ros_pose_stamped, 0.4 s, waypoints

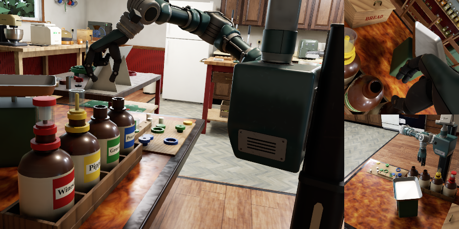R 500 85 1062, 0 0 -100, 82 57 0, 33, tips 15 23 124, 24 70 125, 6 71 125, -9 40 66, -22 39 59. Base. Camera -111 764 1202, 47 -84 -25, -86 -50 7
pose: {position: {x: 0.5002, y: 0.0851, z: 1.0616}, orientation: {x: 0.462, y: 0.887, z: -0.003, w: 0.000}}
gripper: {position: 0.0326}
thumb: {thumb_x: 0.0147, thumb_y: 0.0231, thumb_z: 0.1241}
index: {index_x: 0.0238, index_y: 0.0705, index_z: 0.1251}
middle: {middle_x: 0.0062, middle_y: 0.0709, middle_z: 0.1254}
ring: {ring_x: -0.0095, ring_y: 0.0404, ring_z: 0.0655}
little: {little_x: -0.0215, little_y: 0.0388, little_z: 0.0591}
base: {forward: 0.0000, left: 0.0000, turn_left: 0.000}

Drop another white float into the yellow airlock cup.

pose: {position: {x: 0.5457, y: -0.0542, z: 1.0150}, orientation: {x: 0.528, y: 0.849, z: -0.002, w: -0.001}}
gripper: {position: 0.0329}
thumb: {thumb_x: 0.0148, thumb_y: 0.0228, thumb_z: 0.1241}
index: {index_x: 0.0237, index_y: 0.0708, index_z: 0.1248}
middle: {middle_x: 0.0061, middle_y: 0.0710, middle_z: 0.1253}
ring: {ring_x: -0.0095, ring_y: 0.0404, ring_z: 0.0656}
little: {little_x: -0.0215, little_y: 0.0388, little_z: 0.0600}
base: {forward: 0.0000, left: 0.0001, turn_left: 0.000}
